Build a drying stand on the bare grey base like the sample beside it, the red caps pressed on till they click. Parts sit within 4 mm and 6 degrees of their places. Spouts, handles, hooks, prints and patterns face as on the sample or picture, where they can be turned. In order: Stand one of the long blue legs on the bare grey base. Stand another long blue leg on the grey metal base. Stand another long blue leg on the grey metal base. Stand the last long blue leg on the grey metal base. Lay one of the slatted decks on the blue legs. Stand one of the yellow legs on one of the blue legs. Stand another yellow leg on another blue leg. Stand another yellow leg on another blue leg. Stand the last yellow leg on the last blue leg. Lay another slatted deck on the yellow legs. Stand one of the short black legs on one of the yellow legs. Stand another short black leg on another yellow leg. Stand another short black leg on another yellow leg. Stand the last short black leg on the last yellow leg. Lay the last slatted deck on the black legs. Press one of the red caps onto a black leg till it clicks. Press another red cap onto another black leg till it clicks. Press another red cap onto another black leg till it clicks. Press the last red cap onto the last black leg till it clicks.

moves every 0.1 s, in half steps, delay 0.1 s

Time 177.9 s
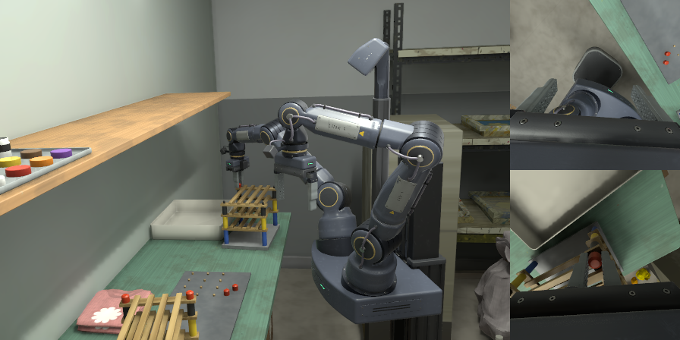C514 R476649781500600500561500580018e516578715 L523598554500600500438500579110e596558532

hold
R502492499
R502474499
R503456495
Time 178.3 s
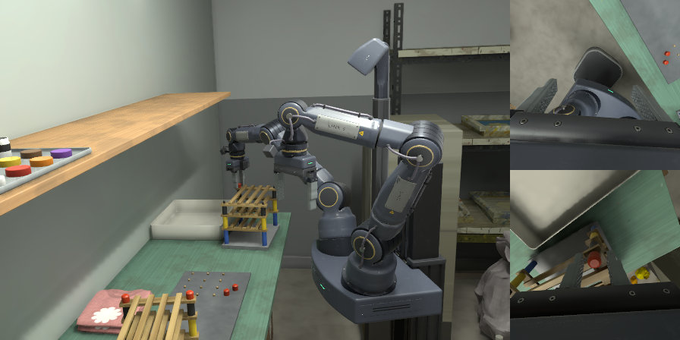C514 R476648782501600500561500579033e516578715 L523598554500600500438500579110e596558532

R503448474501498502500
R501450449501494502500
R502470418500488500500
R502494395500486500500
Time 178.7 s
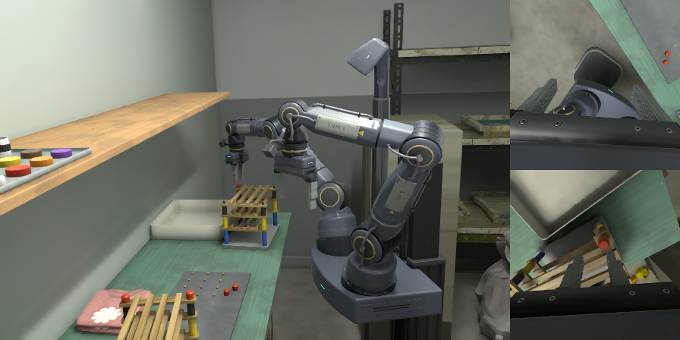C514 R476639775500600500558500581033e519572711 L523598554500600500438500579110e596558532

R503506380500484500500
R503508380500484500500
R503508380498484499500
R502508382498484499500e545466463
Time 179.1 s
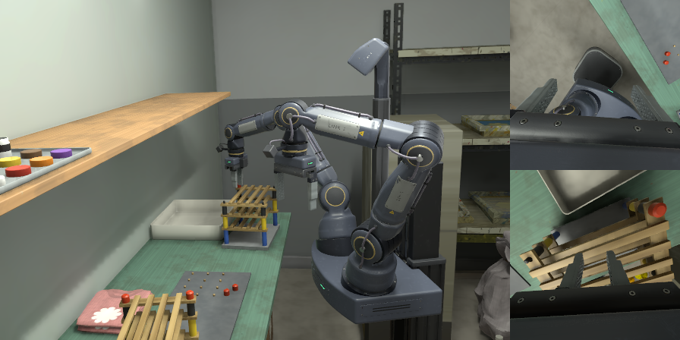C514 R476640750500600501549500587033e529560699 L523598554500600500438500579110e596558532

R502508382500484500500
R502508382500484500500
R502508382500484500500
R502510380498484501500
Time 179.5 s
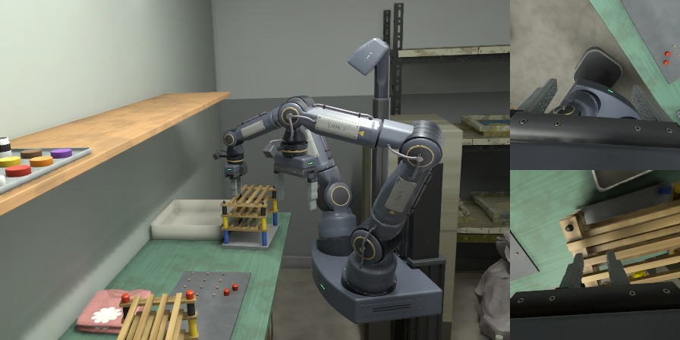C514 R476642726500600501538500592033e539553693 L523598554500600500438500579110e596557532

R502508380498484501500
R503508380499484498500
R503508380499482498500
R502508382498484501500
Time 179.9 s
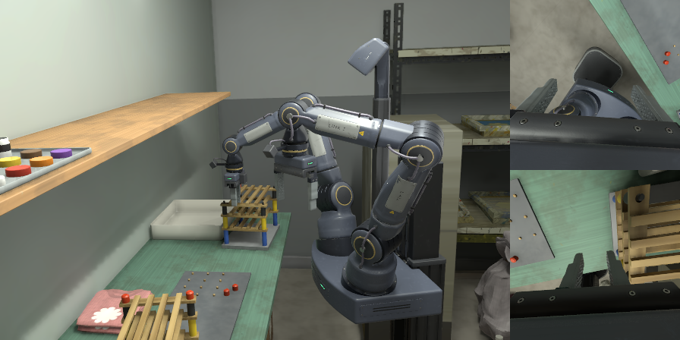C514 R476644701500600501527499596033e546551691 L523598554500600500438500579110e596557532

R500508383498484501500
R502508382500484500500
R502510380500484500500
R502508382498484501500
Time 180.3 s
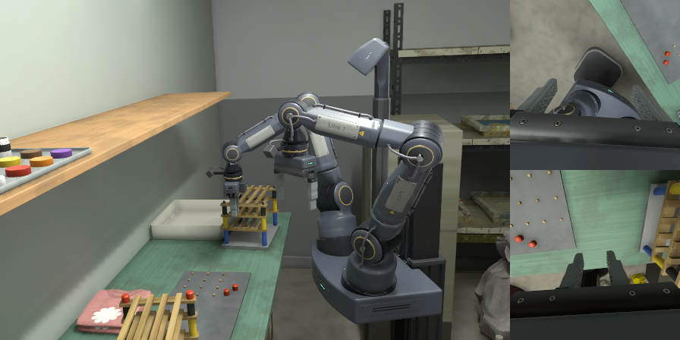C514 R476646676500600501515499599033e545550687 L523598554500600500438500579110e596557532

R503508384498484501500e479500450
R502508382498484501500
R502510382500484500500
R502514382500482500500
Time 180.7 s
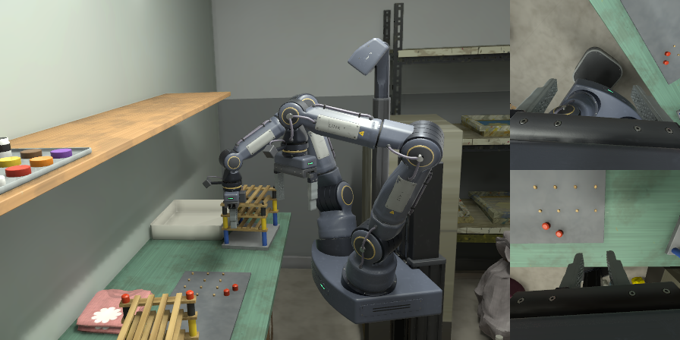C514 R476648651500600500504500600033e540550677 L523598553500600500438500579110e596557532

R501530391498484501500
R502554410498486501500
R503584441
R501602475
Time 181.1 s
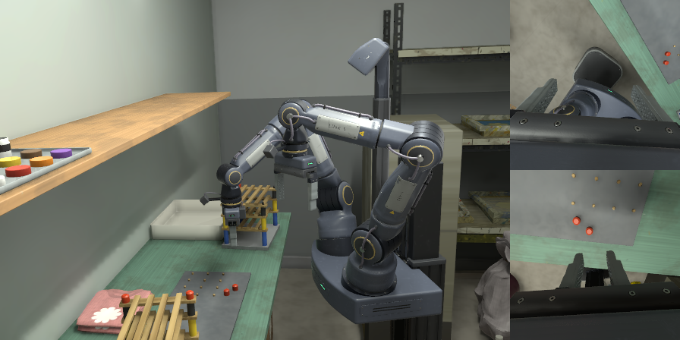C514 R476657630500600501493499600033e533553663 L523598553500600501438500579110e596557532

R501610496
R501604502
R501578504
R503552503
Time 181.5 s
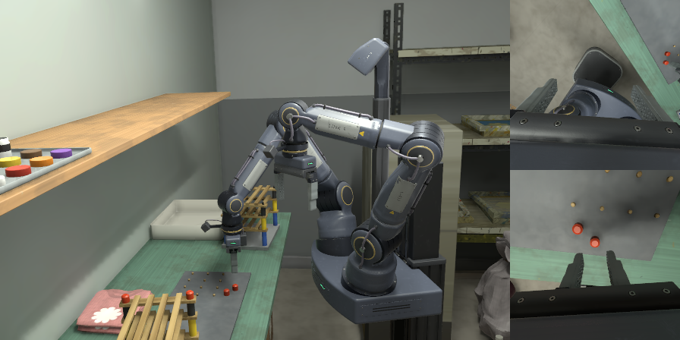C514 R476679628500600501493500600033e522560654 L523598553500600501438500579110e596558532

R502526501
hold
hold
hold
hold
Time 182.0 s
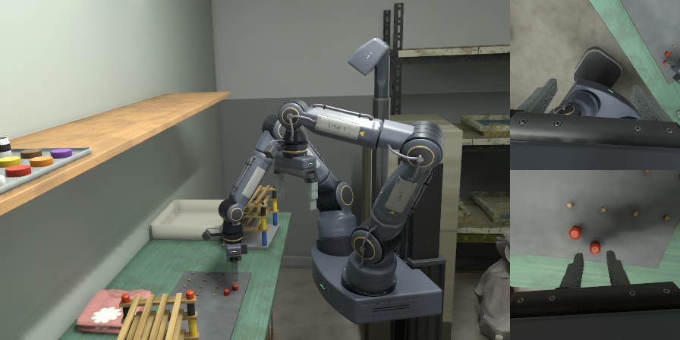C514 R476684628500600500493500600033e519564651 L523598553500600501438500579110e596558532

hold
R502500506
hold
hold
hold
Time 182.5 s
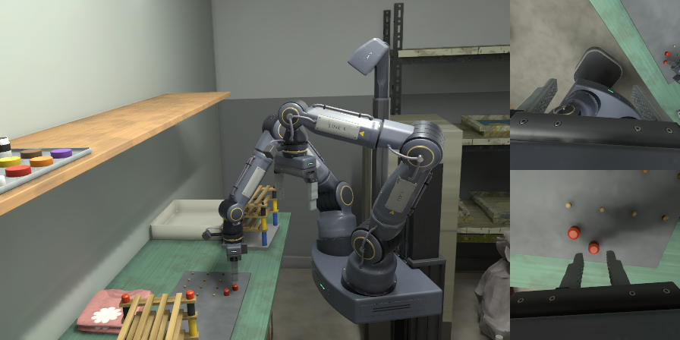C514 R476684628500600500493500600033e519563651 L523598553500600501438500579110e596558532

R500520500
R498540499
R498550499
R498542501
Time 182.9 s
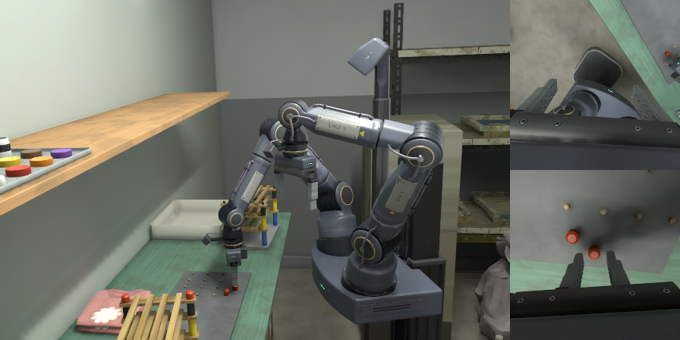C514 R476690628500600500493500600033e516566650 L523598553500600501438500579110e596558532

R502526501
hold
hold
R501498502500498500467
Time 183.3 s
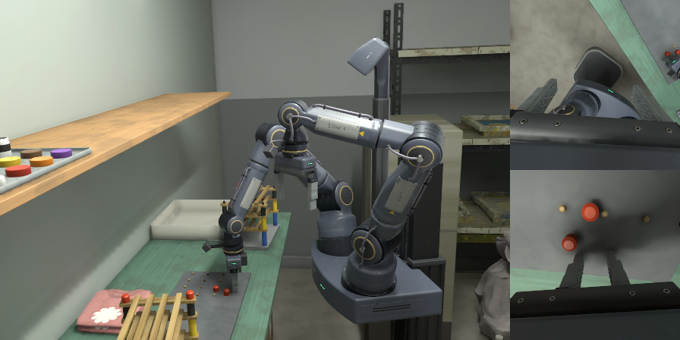C514 R476694628500600500493500600033e513569648 L523598553500600501438500579110e596558532

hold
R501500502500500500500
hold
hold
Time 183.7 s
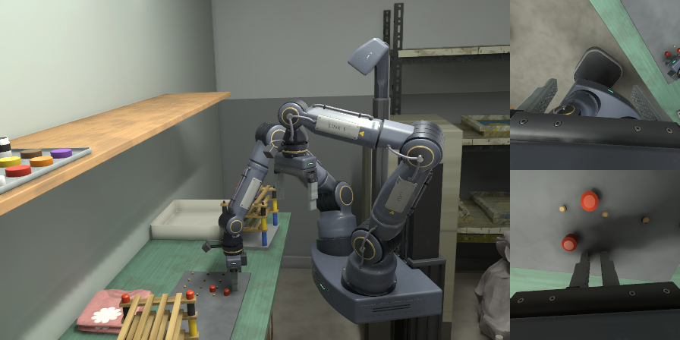C514 R476694628500600500492500600008e513569648 L523598553500600501438500579110e596558532

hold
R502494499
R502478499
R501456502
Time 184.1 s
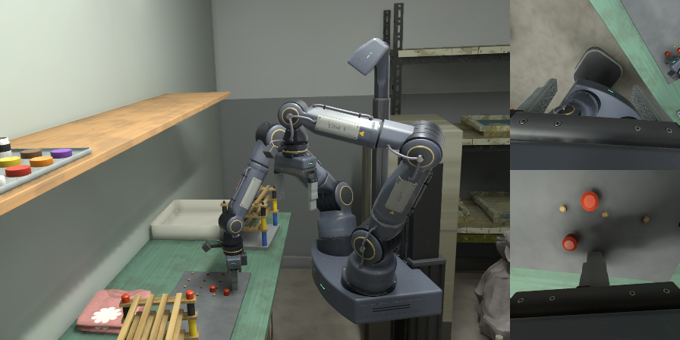C514 R476694628500600500492500600000e513569648 L523598553500600501438500579110e596558532

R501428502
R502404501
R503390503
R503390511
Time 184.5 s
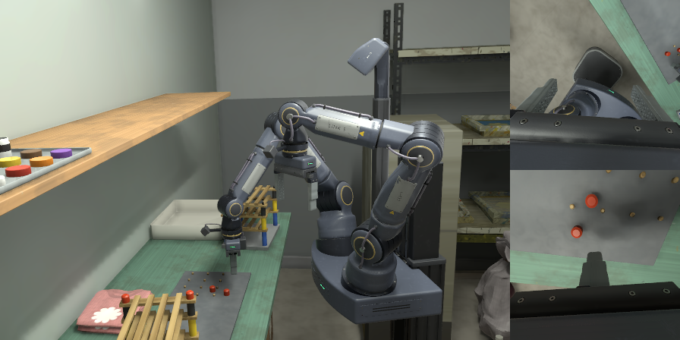C514 R476677628500600500492500600000e520562653 L523598553500600501438500579110e596558532

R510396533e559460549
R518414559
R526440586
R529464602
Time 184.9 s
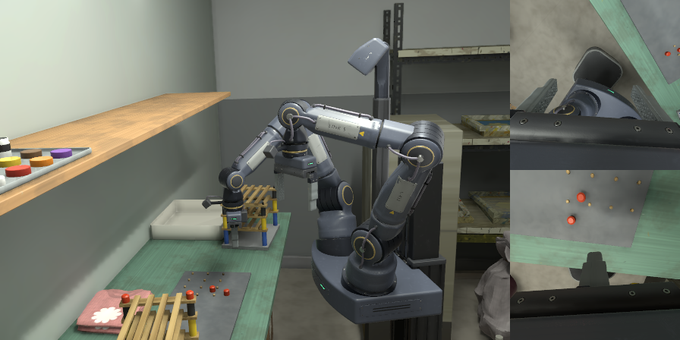C514 R478657636500600500492500600000e533553664 L523598553500600501438500579110e596557532

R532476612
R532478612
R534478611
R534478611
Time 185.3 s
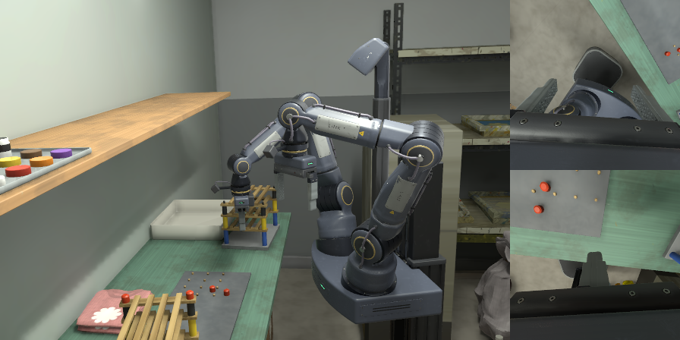C514 R484652659500600500492500600000e543549680 L523598553500600501438500579110e596557532

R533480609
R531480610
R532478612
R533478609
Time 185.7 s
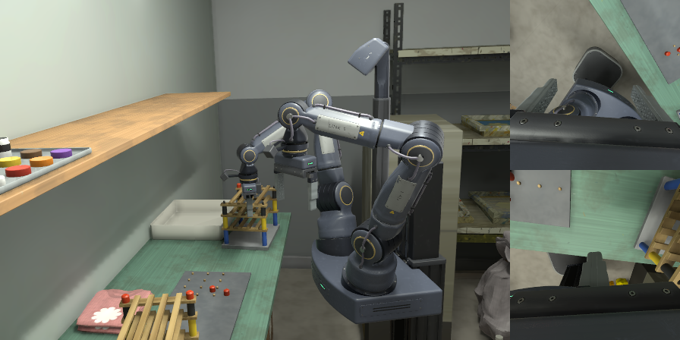C514 R490648682500600500492500600000e556550695 L523598554500600501438500579110e596557532

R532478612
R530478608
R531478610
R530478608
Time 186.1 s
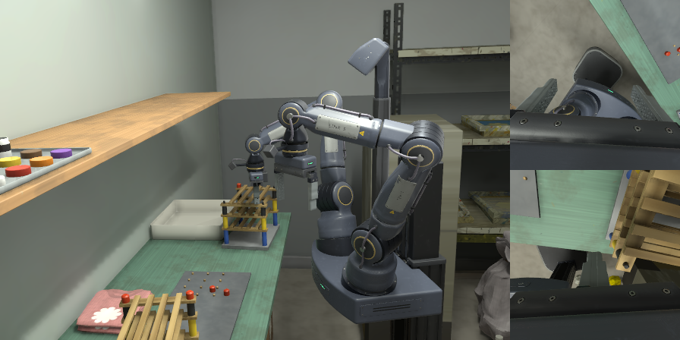C514 R497643705500600500492500600000e567552704 L523598554500600501438500579110e596557532

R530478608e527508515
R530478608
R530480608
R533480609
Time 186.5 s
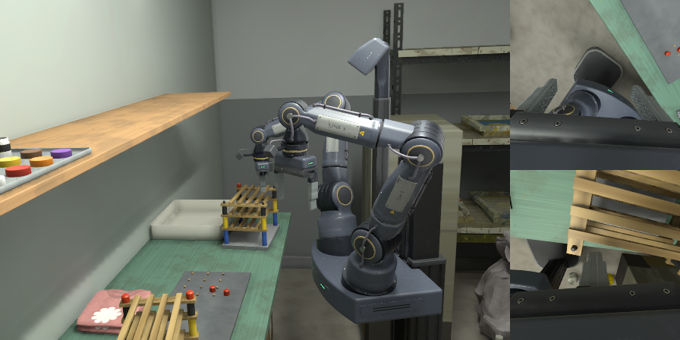C514 R503639728500600500492500600000e574554707 L523598554500600501438500579110e596557532

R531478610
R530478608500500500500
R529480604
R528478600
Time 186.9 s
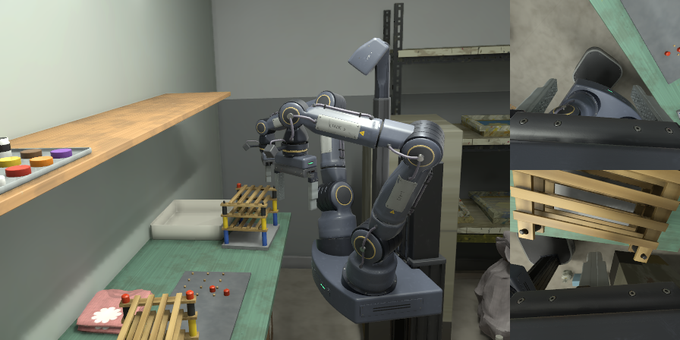C514 R510635751500600499493501600000e568552703 L523598554500600500438500579110e596557532

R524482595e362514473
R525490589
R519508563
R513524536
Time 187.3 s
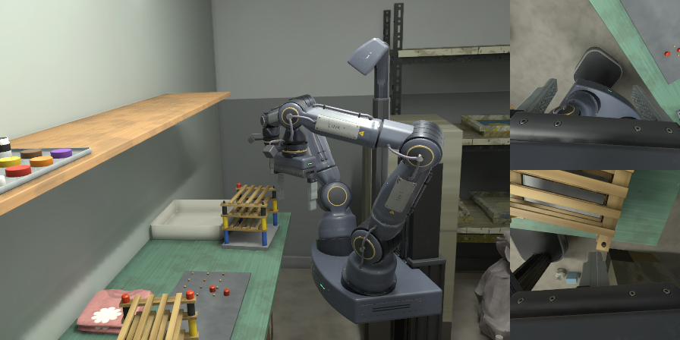C514 R515632770500600499492501600000e541554698 L523598554500600500438500579110e596557532

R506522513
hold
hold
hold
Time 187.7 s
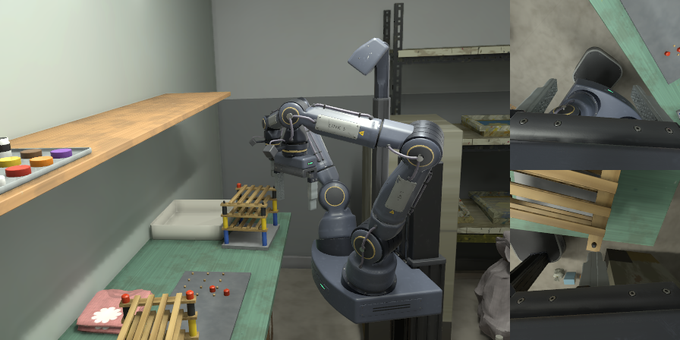C514 R515636773500600499492501600000e537557701 L523598554500600500438500579110e596557532

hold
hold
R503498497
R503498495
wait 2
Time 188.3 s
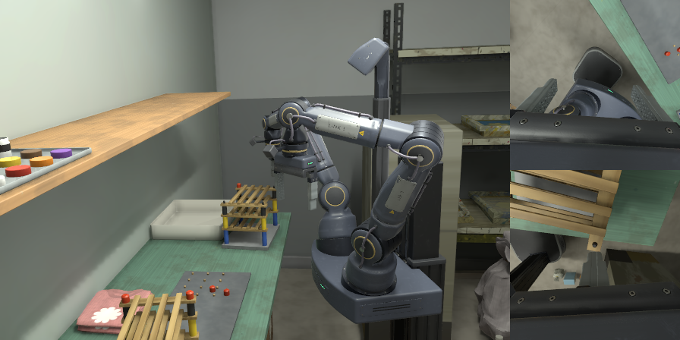C514 R515635772500600499492501600000e537556700 L523598554500600500438500579110e596557532

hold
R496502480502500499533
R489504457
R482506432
